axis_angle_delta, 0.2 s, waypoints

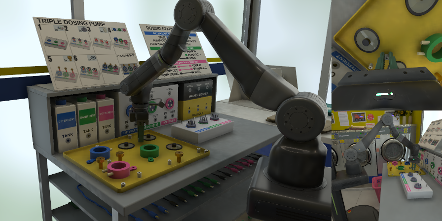R 647 -146 24, 0 0 -100, -63 78 0, 12. Base. Camera 93 826 418, 40 -88 -24, -91 -42 1

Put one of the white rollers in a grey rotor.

position: -1.9 -3.1 5.0; rotation: -0.12 -0.26 -0.96 0.5; gripper: 0.0
base: 0.1 0.1 0.0
